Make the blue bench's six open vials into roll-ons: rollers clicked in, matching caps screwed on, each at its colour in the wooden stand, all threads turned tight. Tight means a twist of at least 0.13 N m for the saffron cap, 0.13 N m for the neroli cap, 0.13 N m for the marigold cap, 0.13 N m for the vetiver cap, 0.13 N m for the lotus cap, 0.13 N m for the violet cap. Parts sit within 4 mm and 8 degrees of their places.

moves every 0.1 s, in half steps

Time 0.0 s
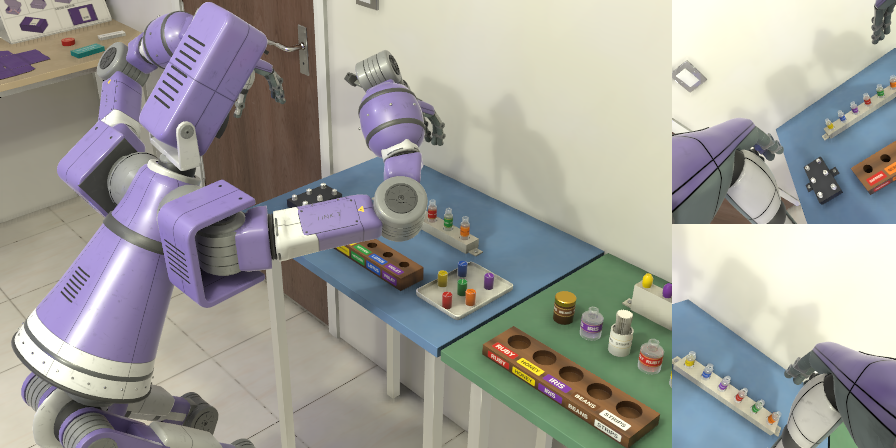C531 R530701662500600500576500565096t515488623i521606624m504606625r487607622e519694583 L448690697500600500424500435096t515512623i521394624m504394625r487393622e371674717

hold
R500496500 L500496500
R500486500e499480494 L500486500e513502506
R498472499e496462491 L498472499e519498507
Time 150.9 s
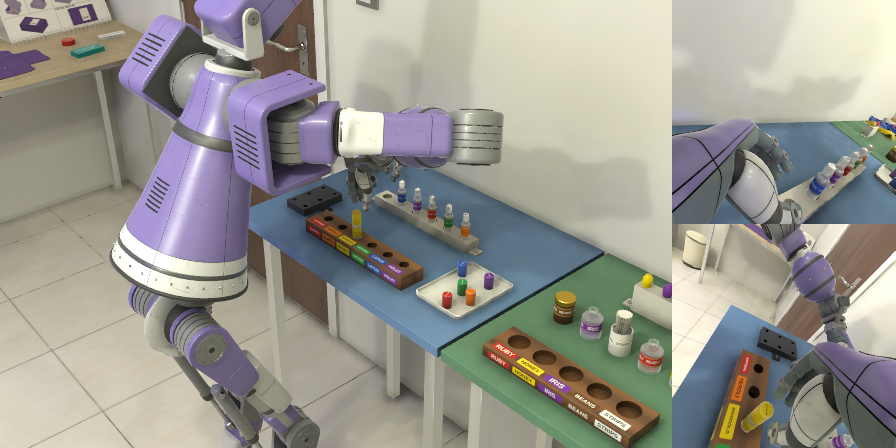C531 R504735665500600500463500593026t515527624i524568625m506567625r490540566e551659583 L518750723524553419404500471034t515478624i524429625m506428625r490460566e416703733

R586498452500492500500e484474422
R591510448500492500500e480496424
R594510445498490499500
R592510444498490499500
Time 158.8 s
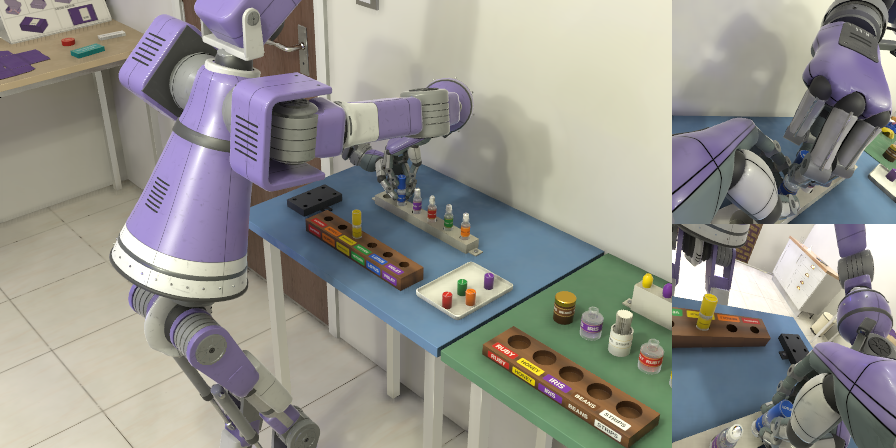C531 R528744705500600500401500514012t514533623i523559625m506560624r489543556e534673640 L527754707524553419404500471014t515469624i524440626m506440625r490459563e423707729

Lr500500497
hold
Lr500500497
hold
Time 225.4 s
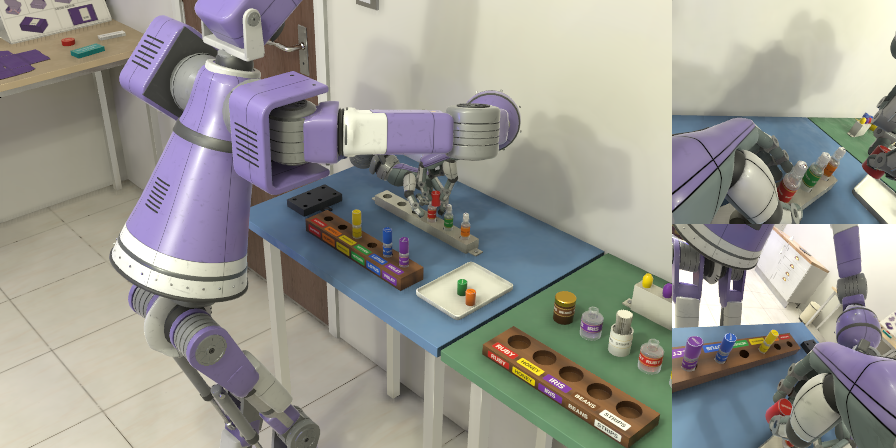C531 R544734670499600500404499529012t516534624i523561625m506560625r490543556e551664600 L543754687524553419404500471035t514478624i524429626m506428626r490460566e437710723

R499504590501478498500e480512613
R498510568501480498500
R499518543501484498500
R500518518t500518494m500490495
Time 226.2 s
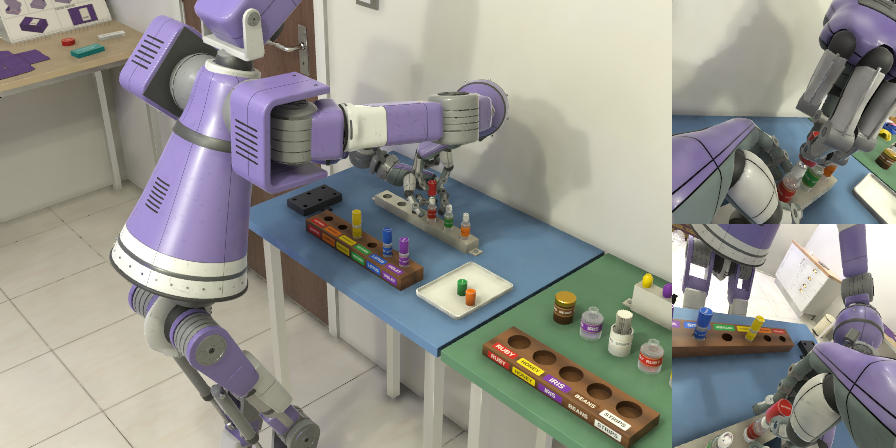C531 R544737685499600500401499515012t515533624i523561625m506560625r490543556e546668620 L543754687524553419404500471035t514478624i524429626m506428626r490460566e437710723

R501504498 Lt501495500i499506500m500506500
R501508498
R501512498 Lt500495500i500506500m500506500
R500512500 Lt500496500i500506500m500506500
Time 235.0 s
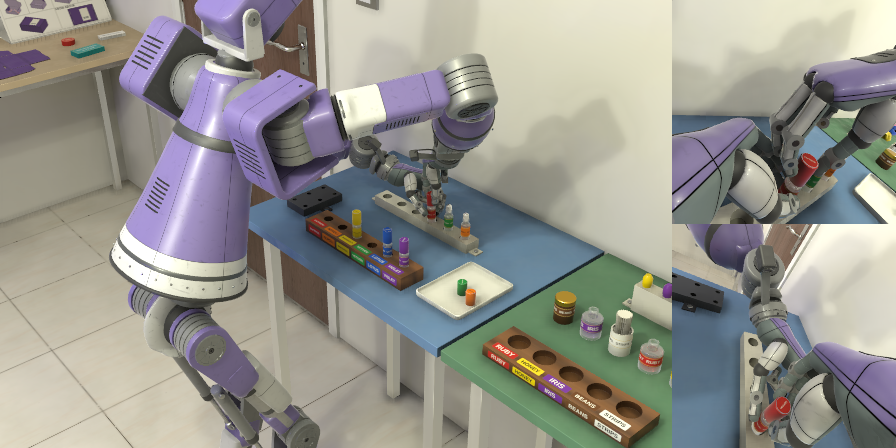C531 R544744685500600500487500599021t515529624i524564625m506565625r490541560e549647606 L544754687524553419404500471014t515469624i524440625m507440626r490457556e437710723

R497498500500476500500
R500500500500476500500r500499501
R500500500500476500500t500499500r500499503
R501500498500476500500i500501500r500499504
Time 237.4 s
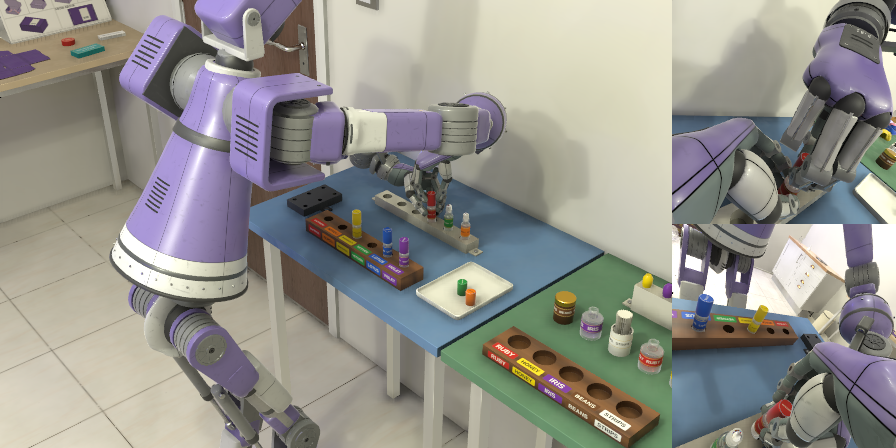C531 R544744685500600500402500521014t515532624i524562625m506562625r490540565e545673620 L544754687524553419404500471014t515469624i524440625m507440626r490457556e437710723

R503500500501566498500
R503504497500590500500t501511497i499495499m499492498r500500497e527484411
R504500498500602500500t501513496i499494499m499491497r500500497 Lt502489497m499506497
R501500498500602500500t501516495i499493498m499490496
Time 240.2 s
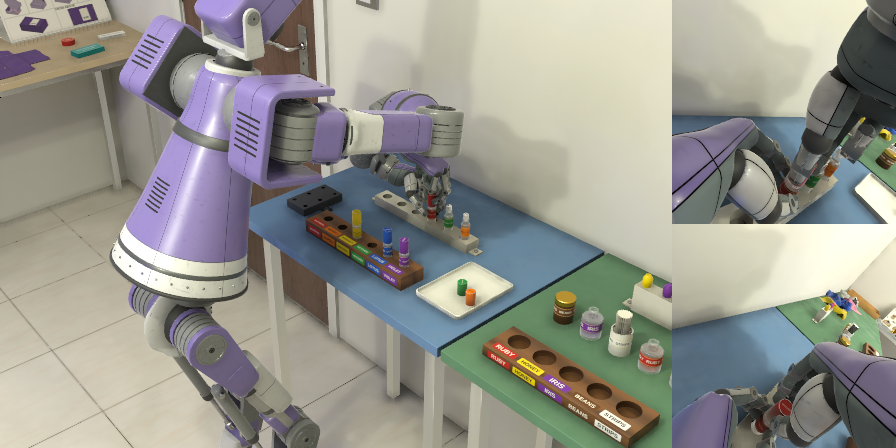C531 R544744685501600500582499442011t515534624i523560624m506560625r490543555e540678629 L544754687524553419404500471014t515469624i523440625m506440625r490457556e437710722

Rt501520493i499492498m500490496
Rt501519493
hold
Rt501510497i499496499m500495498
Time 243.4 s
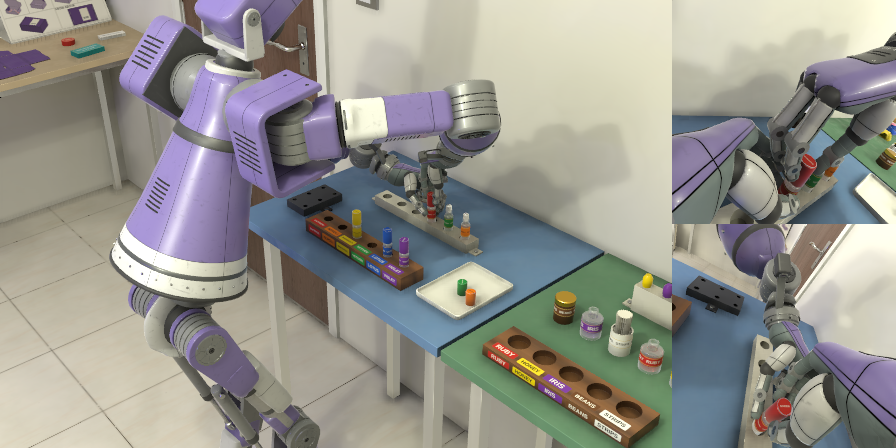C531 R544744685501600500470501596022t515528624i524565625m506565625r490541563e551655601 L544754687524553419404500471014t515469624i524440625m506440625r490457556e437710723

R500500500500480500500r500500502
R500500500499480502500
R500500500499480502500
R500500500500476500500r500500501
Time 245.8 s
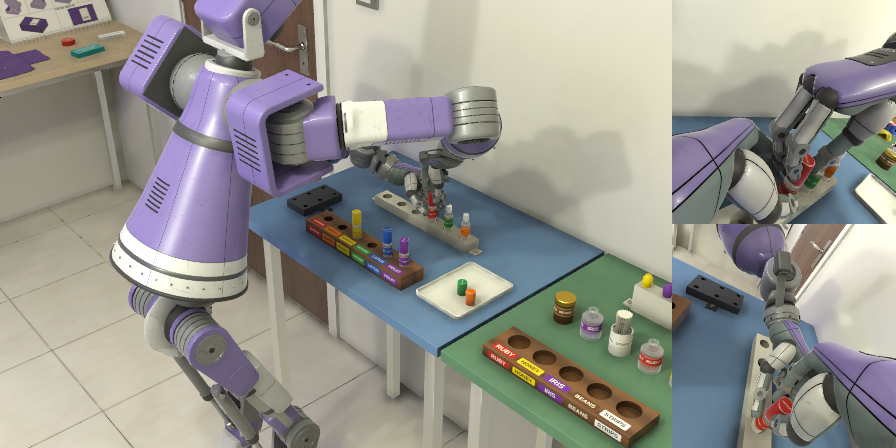C531 R545744685501600500475500597011t515535623i524562625m506561624r490541559e551658600 L544754687524553419404500471014t515468624i524440626m506440626r490457556e437709722

R498500499502528501500t502520492r500501497e494448526
R500500500500524500500
R502500501498524499500e486442543
R497500500499522502500r500501499e490466528
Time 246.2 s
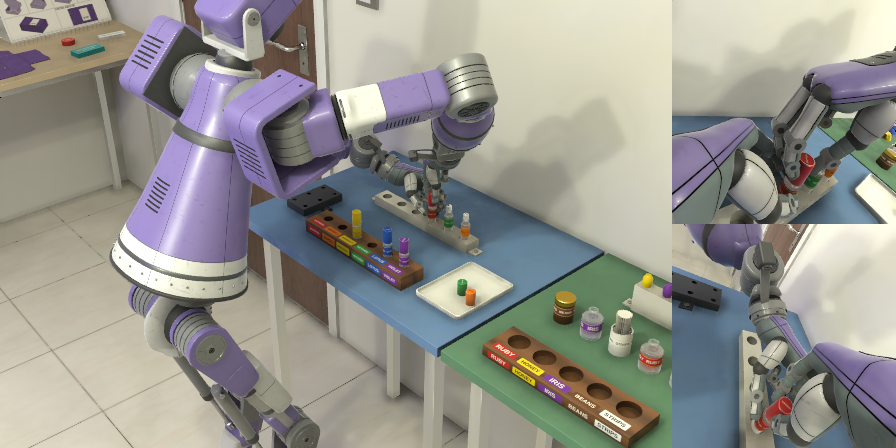C531 R544744685501600500492500600011t515535623i525562625m506561624r490542557e549646606 L544754687524553419404500471014t515468623i524439626m506440626r490457556e437710722

R494500498499520502500
R500500497500522500500
R504500498500526500500
R501502498500546500500t505520492r500501499
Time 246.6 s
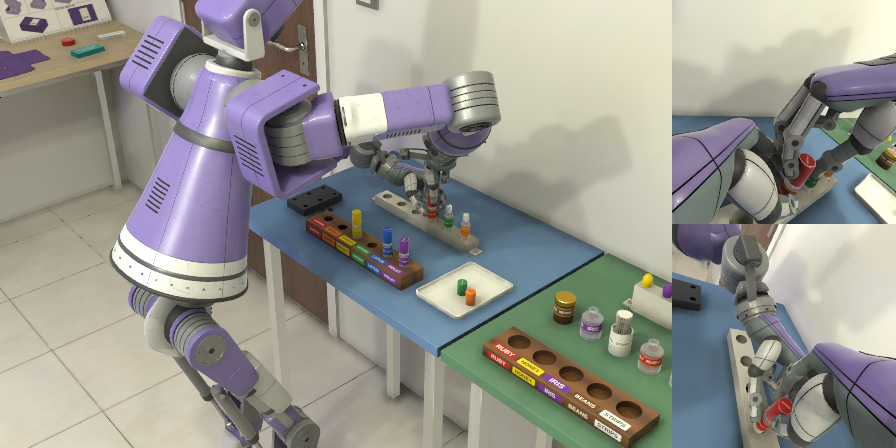C531 R544745684500600499509501600011t514535623i525561625m506561625r490542556e550652601 L544754687524553419404500471014t515469624i524440625m506440626r490457556e437710723

R500500500498572499500
R503500500501586498500e500564490
R503498500501582498500
R502498501501556498500
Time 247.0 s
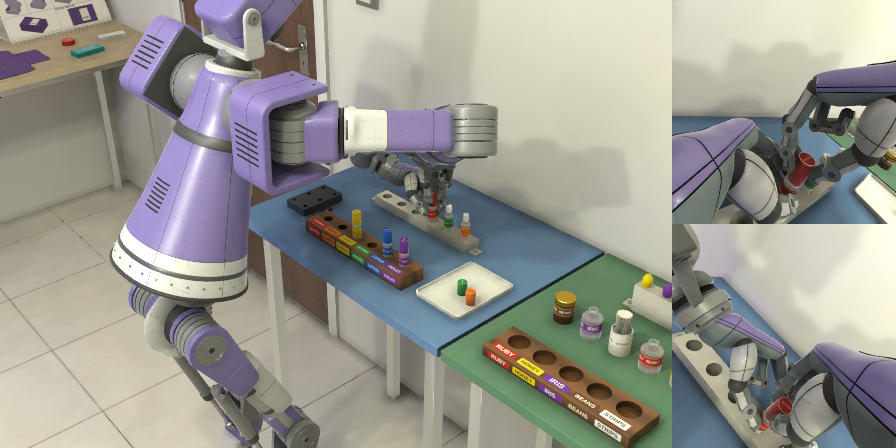C531 R544744685500600500560500580011t515535623i525562625m506561624r490543555e551664598 L544754687524553419404500471014t515468623i524440626m506440626r490457556e437709723

Ri496487495
hold
R500500500500500500500
hold
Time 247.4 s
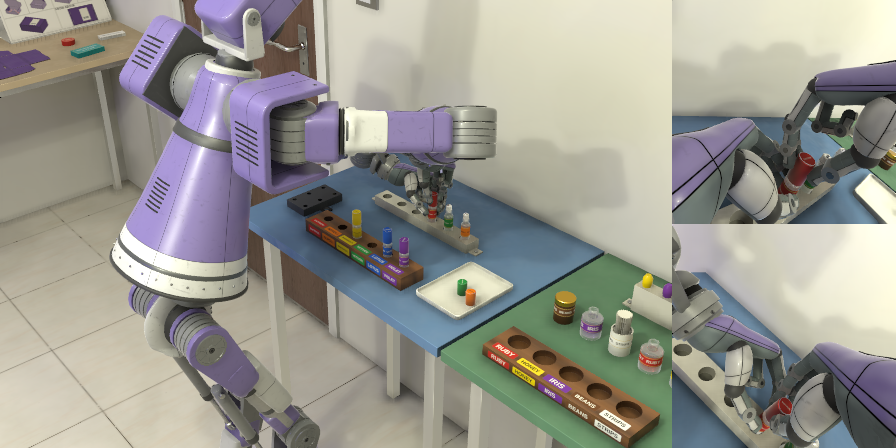C531 R544744685500600500564500577011t516535623i524562625m506560624r490543555e551666600 L544754687524553419404500471014t515468623i524439626m506440626r490457556e437709722

Rt504523491i498486495 Lt501489497i499509497m500507497
Rt504528487i497483493m500488494 Lt502479493i498514495m499512494r500500501
Rt504529487 Lt503471488i497518493m499516492
Rm499488494 Lt503471488
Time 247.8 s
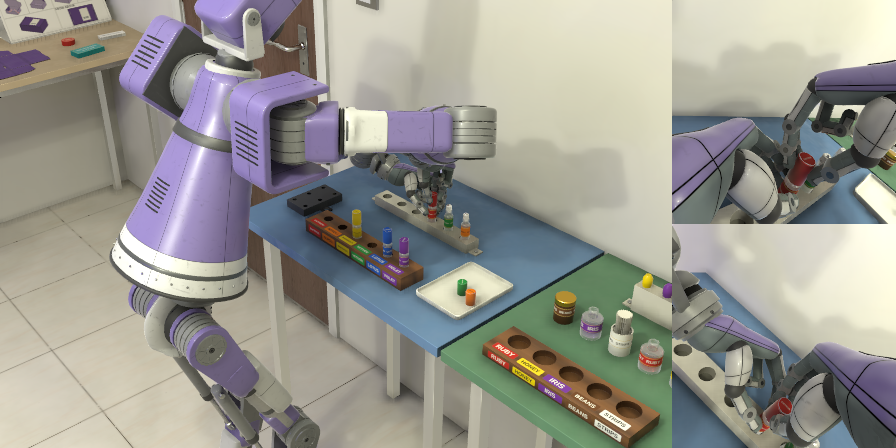C531 R544744685500600500564500577011t516535624i524561625m507560624r490543555e551666600 L544754687524553419404500471012t515467623i524440626m507440625r490457557e437709723

Lt503471487i496519492m499516492r500500499
hold
hold
R501500498500524500500
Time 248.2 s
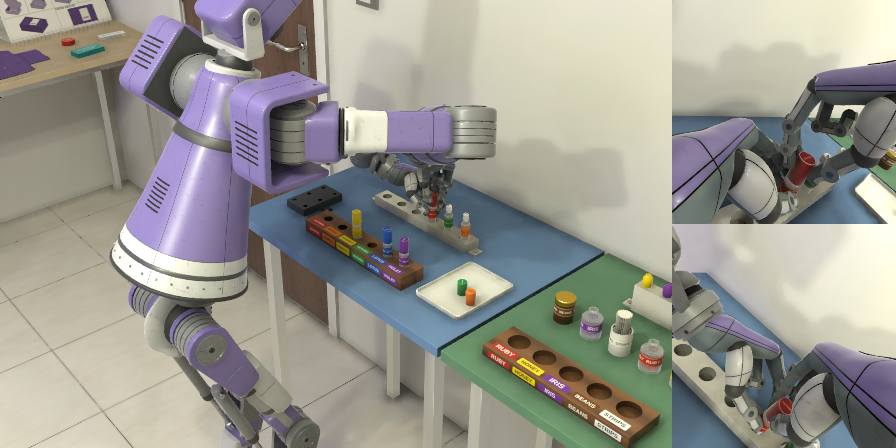C531 R544744685500600500565500576011t515535623i523561625m505560624r490543555e551666600 L544754687524553419404500471012t515467623i523439626m507440625r490457556e437709723

R500500500500546500500e495512532
R498500499498554499500
R500498500498550499500
R500500500500546500500
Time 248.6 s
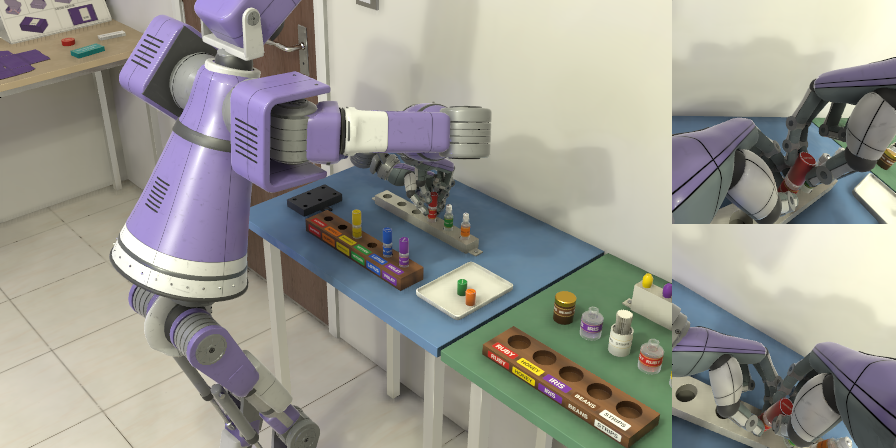C531 R544744685500600500588500548010t513535623i523561625m505560624r490543555e549669606 L544754687524553419404500471012t515467623i523439626m507440625r490457556e437709722

R500500500500542500500
R498500499500538500500e492506535
R500500500498538499500t509529487
R500498500498538499500
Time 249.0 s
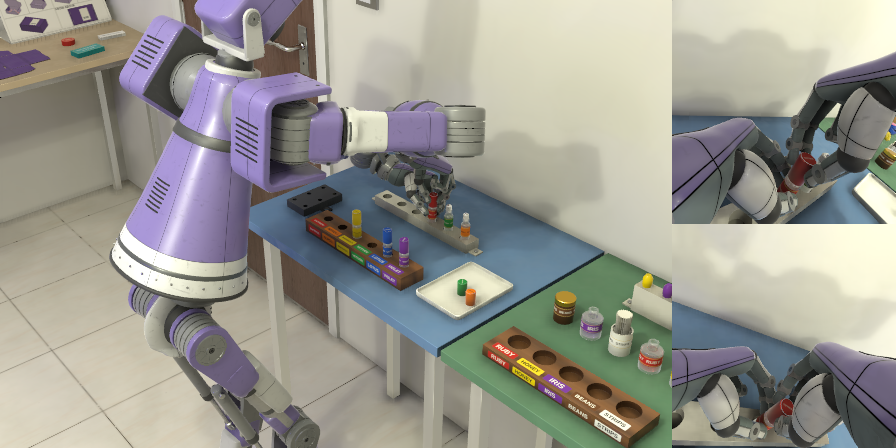C531 R544745685500600500598500522010t510535623i524560625m505561624r490543555e548671613 L544754687524553419404500472012t514466623i523439626m507440625r490457556e437710722

R500498500500538500500t511529487
R500500500500528500500 Lt505472488
R500500500500520500500
R500498500500514500500t513529487
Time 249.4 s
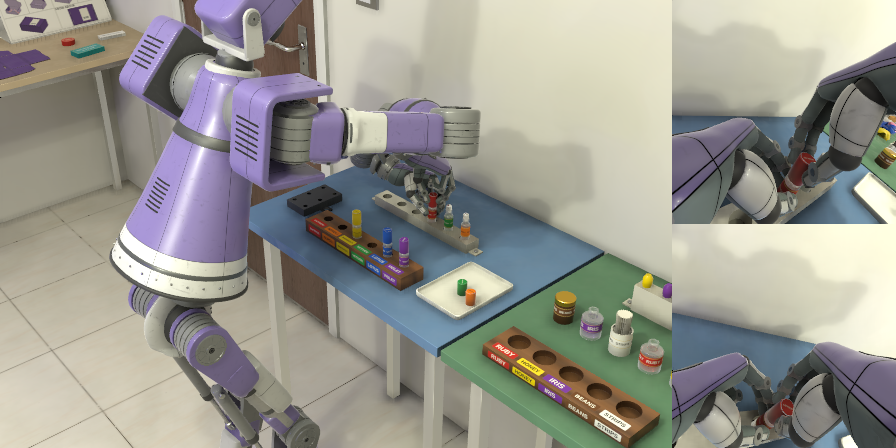C531 R544745685500600500600500504010t510535623i524560624m505561624r490543555e546673617 L544754687524553419404500472012t514466623i523439626m507440626r490457556e437709723

R501498498500514500500
R501498498498512499500
R500500500500514500500
R500500500500500500500t514529487m500487494 L500500500500500500500
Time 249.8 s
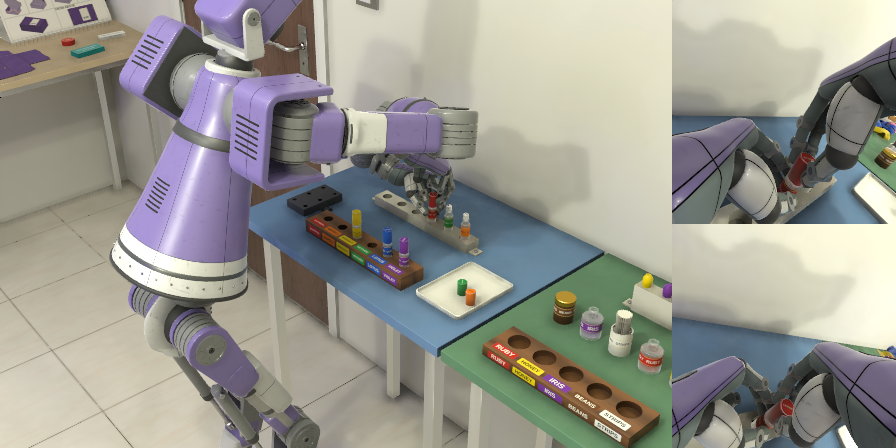C531 R544745685500600500600500495010t510535623i524560624m505561624r490543555e545674619 L544754687524553419404500472012t514466623i523439626m507439626r490457556e437709723

hold
Rt515529486 Lt506473489i497521492m498518491
hold
hold
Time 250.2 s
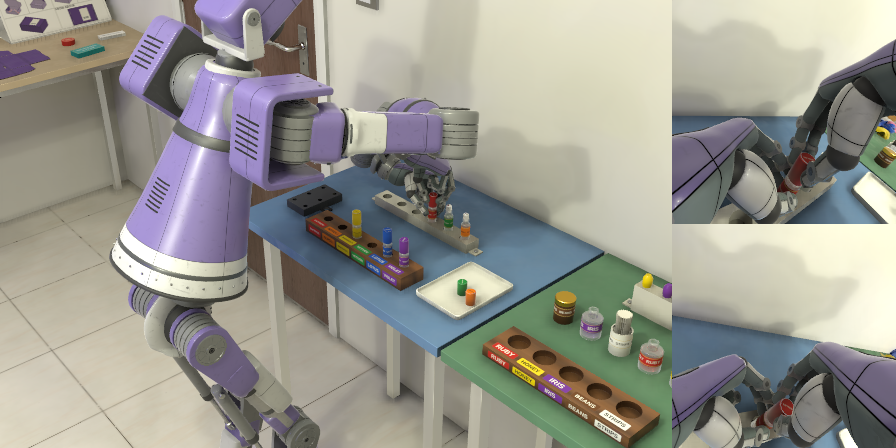C531 R544745685500600500600500499010t511535623i524560625m505561624r490543555e546674618 L544754687523553419404500472012t514466623i526440626m507439626r490457556e438709723

R500500500500490500500 Lt506476491i495517493m498516492
R501498498500478500500t515526488i497486494m500489495 Lt502490497i497507497m499507497
R501498498500464500500t514524490i497487495m500490496 Lt500501500i500499500m501500500
R500494500500454500500t513522491e514478465 L497498503i501499500m501499500
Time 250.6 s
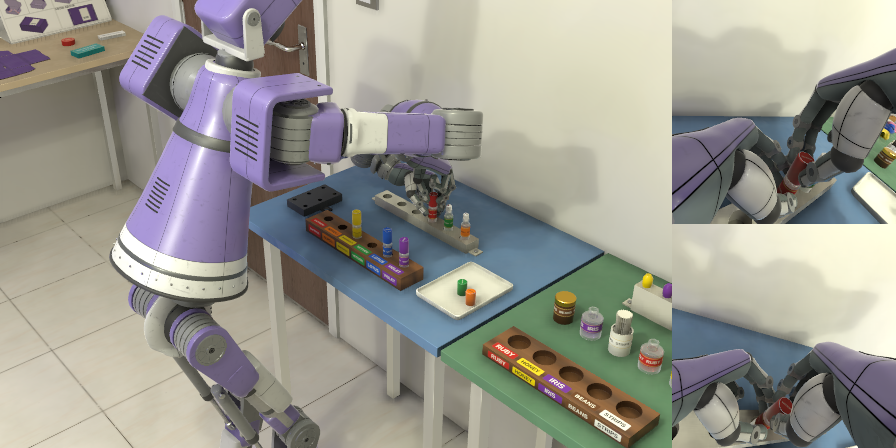C531 R544744685501600500598499518010t518535624i523562625m505558624r490543555e547673615 L544754686523553419404500472015t514468623i525438626m507437627r490457556e438709723

R500478500500460500500t510521492i497486495m501493497 L493490518t500502500i501499500m501499499
R498460499500470500500t502519492m501497498 L488480537t500502500i500498500m500499499
R486444491502470501500t497515495i499486495m501501500 L478476549t500504500i500496499m500496499
R471440479502462501500t494512496i499487495m500502501 L467478556t501510501i499490499m500491500r500502505
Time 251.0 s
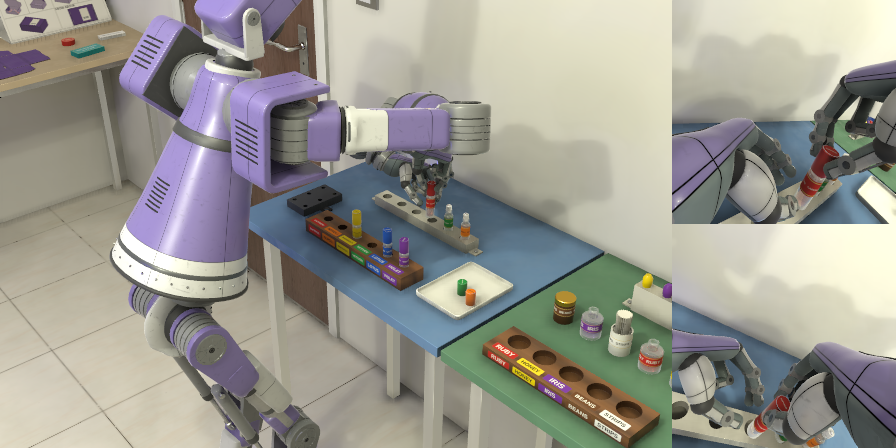C531 R542736684500600500591499542010t523535623i523563625m506558623r490543555e549667608 L540750694524553419404500472021t514471623i525435626m507435625r490457556e434708725

R446458458499450502500t494510497i499488496m500502501e512466438 L459482560t501508501i499492499r500503506
R422484447499442502500t497513496i498487496m500499500e508480437 L456488557r500503507
R405498464500436500500t500516494m500496498e504494457 L456490557i499500500m499499500r500501506
R400500493500432500500t501518493i498487495m500495497e501496493 L457488555
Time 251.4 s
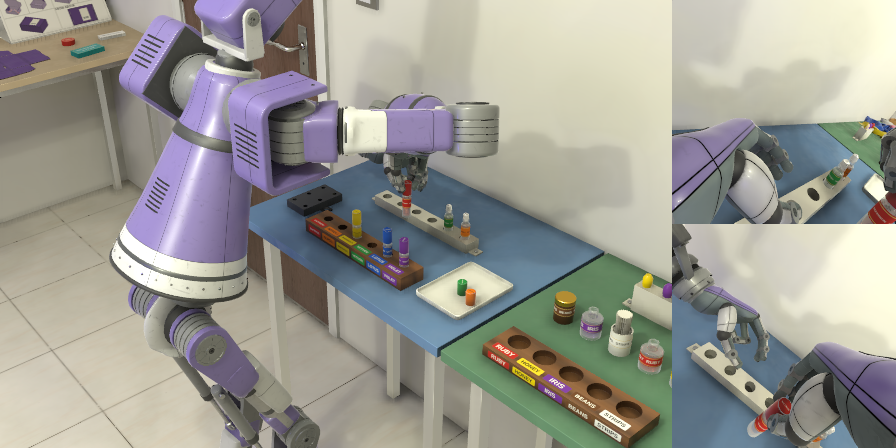C531 R526732675501600501565499576012t518534624i523562625m506560624r490543555e551663596 L531747706524553419404500472034t515478624i524428625m506428626r490460564e426706729

R401502530499430502500t500515495i499488496m500497498e497494532 L464490548
R409502557499432502500t500515495m500497499e494490557 L475494531
R410500571499430502500t500518494i498487496m500496499e490486575 L487496515r500500501
R412502570499430502500i497487495m500495498e485486578 L496502505
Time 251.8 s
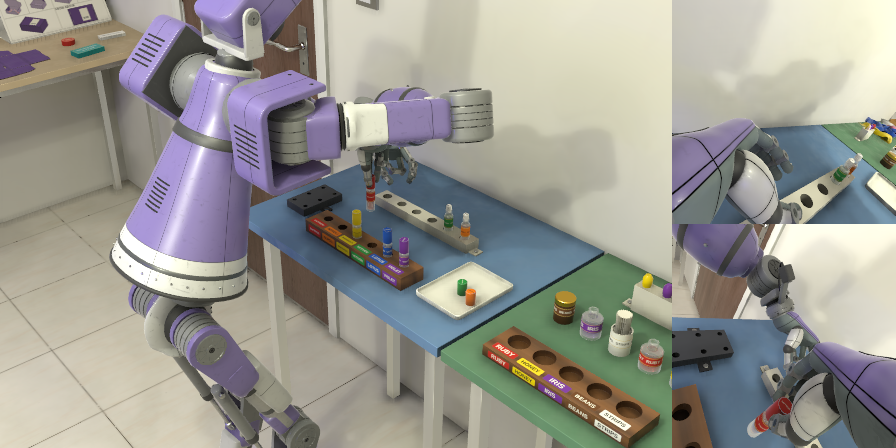C531 R507732687501600500521500598012t517535624i524562625m506560625r490543555e550661607 L527746712524553419404500472034t515478624i524429626m506428626r490460566e421704731

R407502553502434501500t501517494e483488571 L500502500
R403500530502440501500i498487495
R416504496500450500500
R432506473500458500500
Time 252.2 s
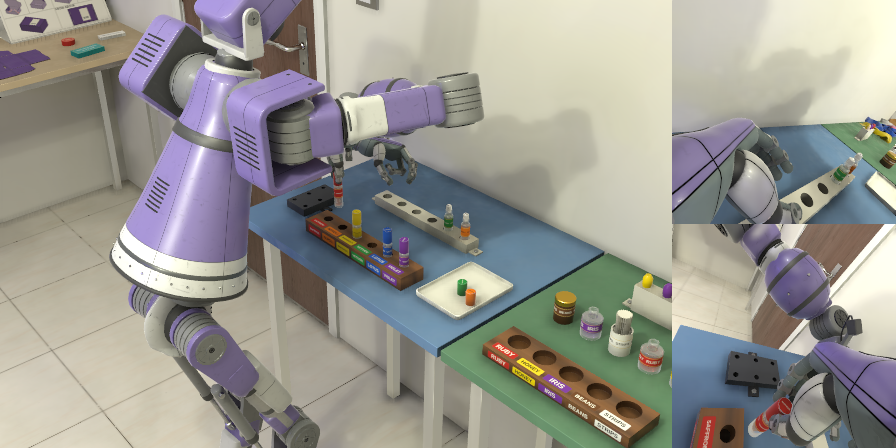C531 R488733690501600500480500598012t516534624i524562625m506560624r490543555e547658619 L527746712524553419404500472034t515478624i524429626m506428626r490460566e421704731

R456516469500468503500
R478522482500480503500
R492516494
hold
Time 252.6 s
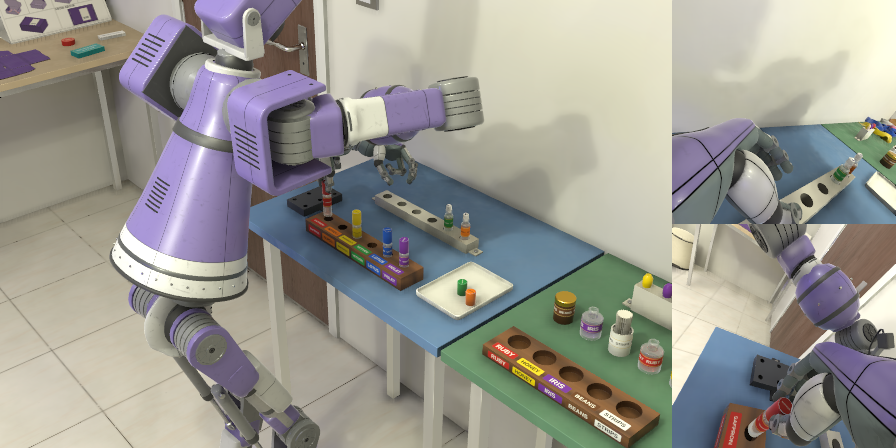C531 R484736687500600500468500595012t516534624i524562625m506560624r490543555e547660619 L527746712524553419404500472034t515478624i524429626m506428626r490460566e421704731

R500500500500500500500
Rt500517493
R501500498
R501504498
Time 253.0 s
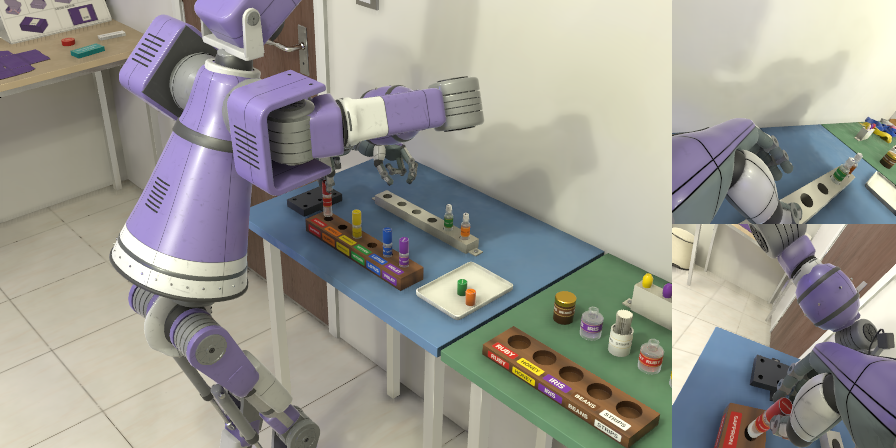C531 R484736687500600500468500595011t515534623i524561625m506560624r490543555e547660619 L527746712524553419404500472034t515478624i524429626m506428626r490460566e421704731

R503508497
R501512498
R500512500
R500512500
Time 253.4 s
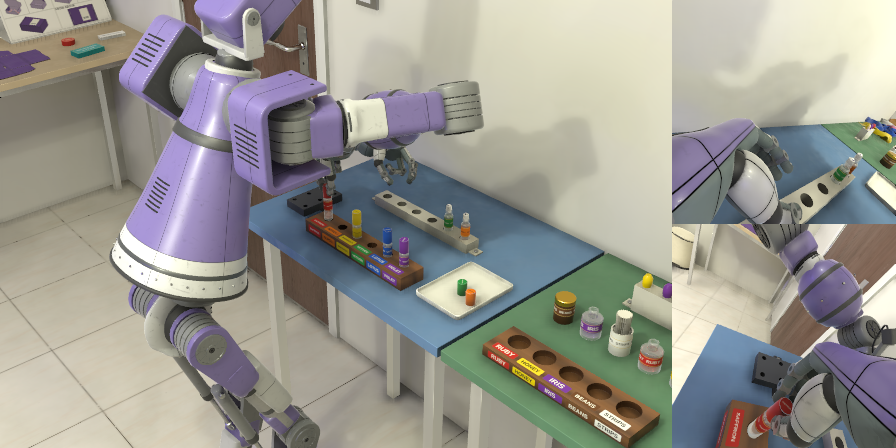C531 R484738687500600500468500595011t514535623i524561625m506561624r490543555e547662619 L527746712524553419404500472034t515478624i524429626m506428626r490460566e421704731

R500512500e499502504
R500512500e499502504
R500512500e499506504
R500512500e500510500
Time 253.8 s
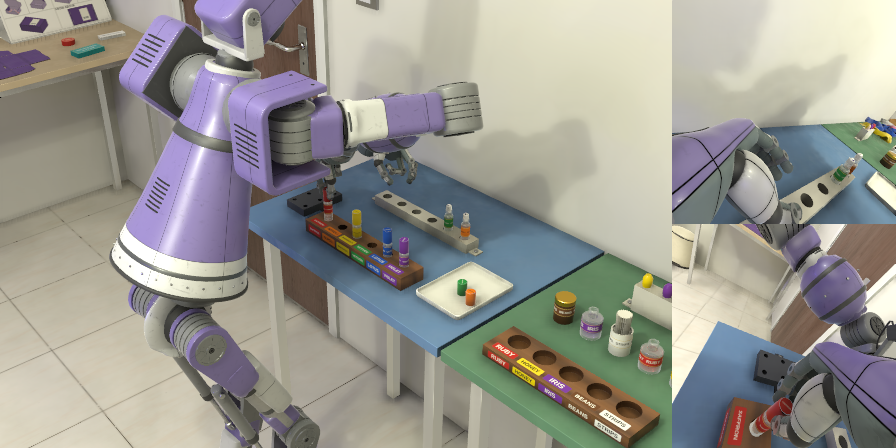C531 R484741686500600500468500595011t514535623i524561625m506560624r490543555e547663620 L527746712524553419404500472034t515478624i524429626m506428626r490460566e421705731

R500512500
R500510500
R500512500
R500512500
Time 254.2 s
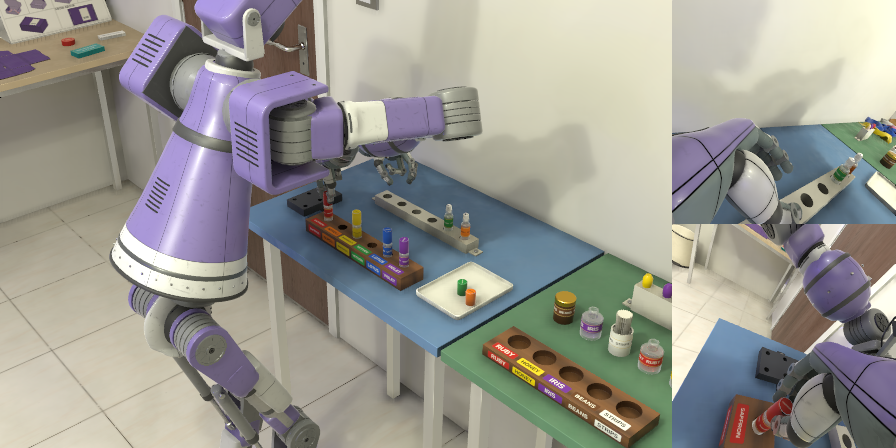C531 R484743687500600500468500595011t514535623i524561625m506561624r490543555e546665620 L527746712524553419404500472034t515478624i524429626m506428626r490460566e421705731

R500512500t503517494
R500510500
hold
R500500500
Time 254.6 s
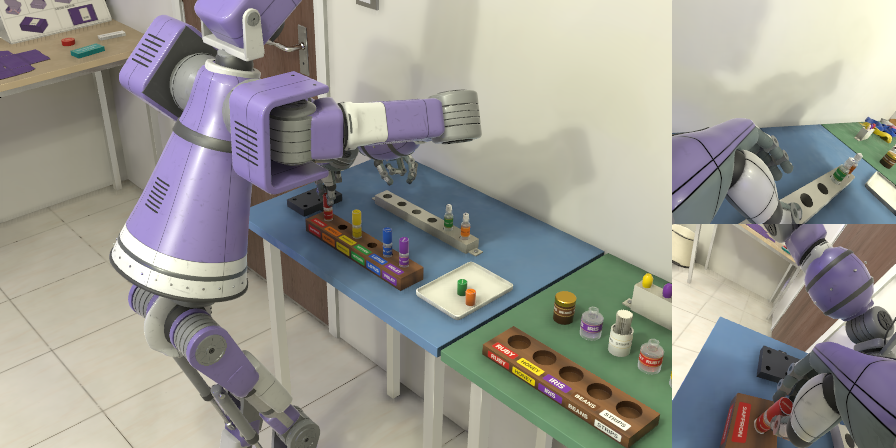C531 R484744687500600500468500595011t515534623i524561625m506560624r490543555e546667620 L527746712524553419404500472034t515478624i524429626m506428626r490460566e421705731

hold
hold
hold
hold
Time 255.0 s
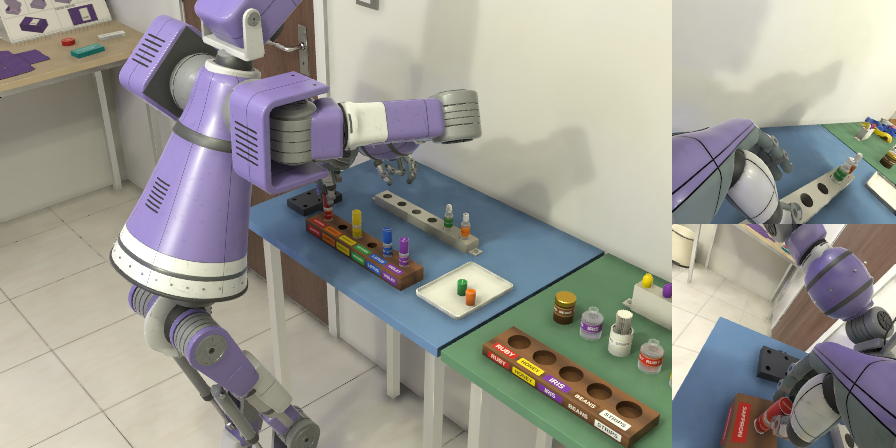C531 R484744687500600500468500595011t515534623i524561625m506560624r490543555e546667620 L527746712524553419404500472034t515478624i524429626m506428626r490460566e421705731

hold
Rt502513496i498490497m500496499
Rt501505499i499496499m500498500
Rt500499500i500501500m500501500
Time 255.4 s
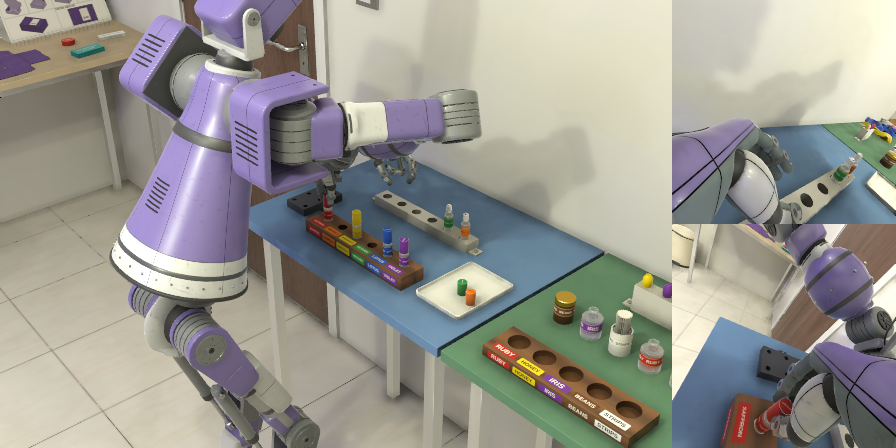C531 R484744687500600500468500595013t515533624i524562625m505561625r490543555e546667620 L527746712524553419404500472034t515478624i524429626m506428626r490460566e421705731

R501500498t500499500i500501500
Rt500499500i500502500m500502500
Rt500498500i500502500m500503500
Rt500497500i500503500m500504500
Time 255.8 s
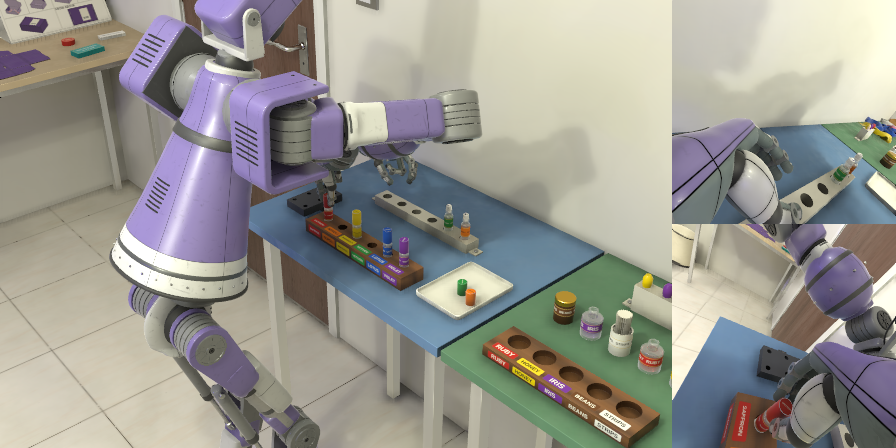C531 R484744686500600500468500595018t514531624i524564625m505563625r490543555e546667619 L527746712524553419404500472034t515478624i524429626m506428626r490460566e421705731

hold
Rt500497500r500498504
Ri500501500m501501500r500497506
Rt501498500m501501500r500498508
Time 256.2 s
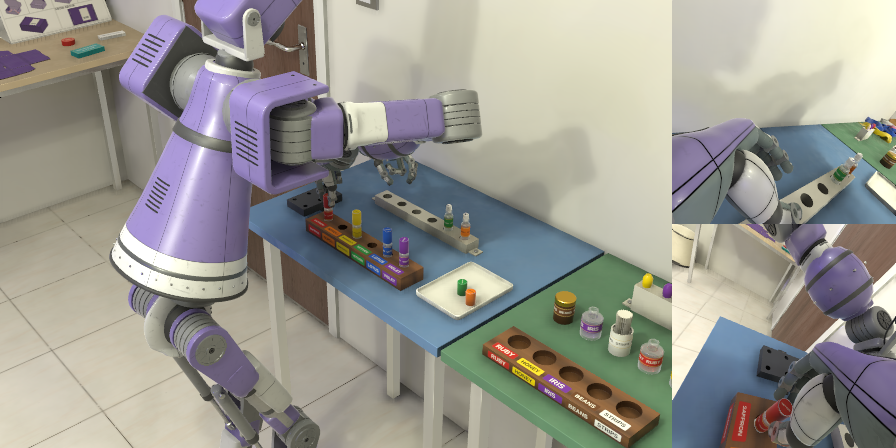C531 R484744686500600500468500595023t514528624i524566625m506566625r490541560e546667619 L527746712524553419404500472034t515478624i524429626m506428626r490460566e421705731

Ri500501500
Rm500501501r500500504
R500498500t500499501r500500503
R500496500
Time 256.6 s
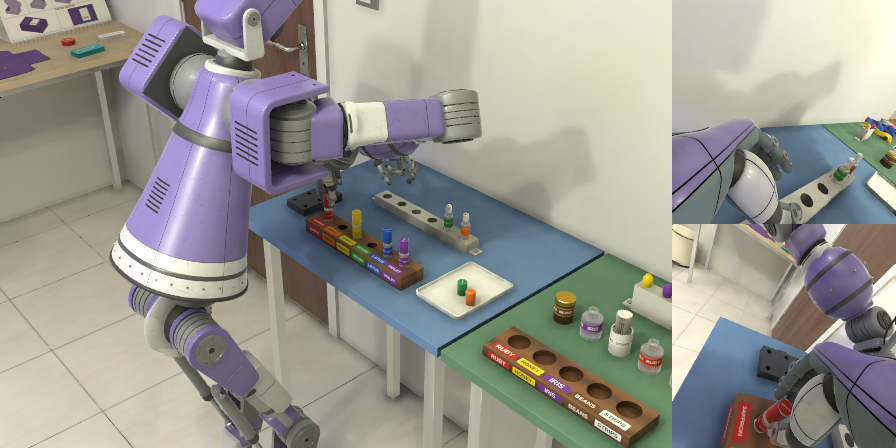C531 R484744686500600500468500595025t515527624i524567625m506567625r490540565e546667619 L527746712524553419404500472034t515478624i524429626m506428626r490460566e421705731

R500482500500494500500
R503466500500486500500
R510452490500482500500
R523448478500478500500
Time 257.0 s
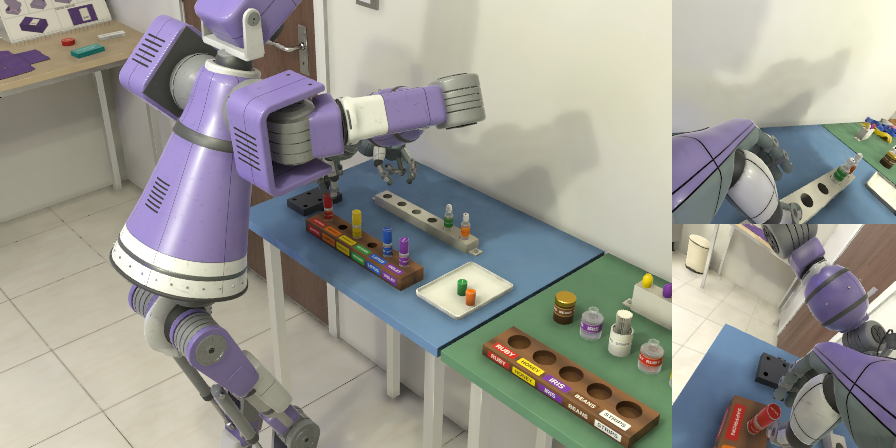C531 R486737685500600501459499591026t515526625i524567625m506567626r490541566e547659619 L527746712524553419404500472034t515478624i524429626m506428626r490460566e421705731

R545464454498476499500
R563488435497476500500
R569504432499478502500e505442431
R565506437499480502500e499448445
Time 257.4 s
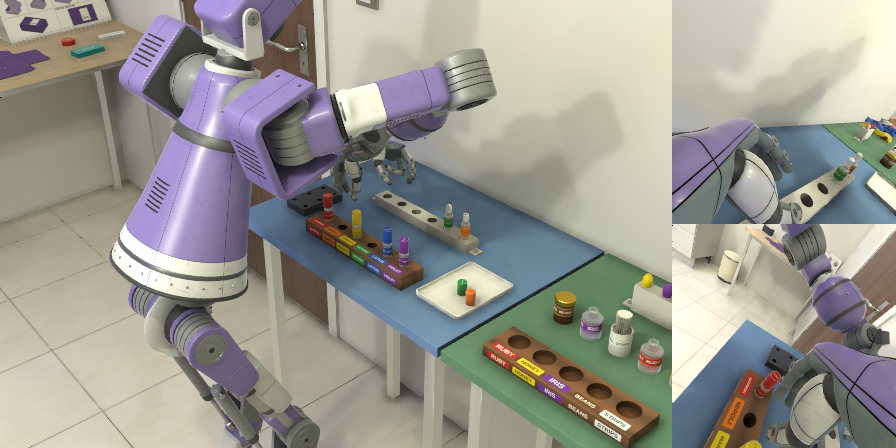C531 R498734673500600500444500583026t515526625i524567625m506567626r490541566e548644607 L527746712524553419404500472034t515478624i524429626m506428626r490460566e421704731

R560506443500482500500e496456451
R553506451498486499500e503488443
R550500455500486497500e510532415
R546510450497484500500e513570399
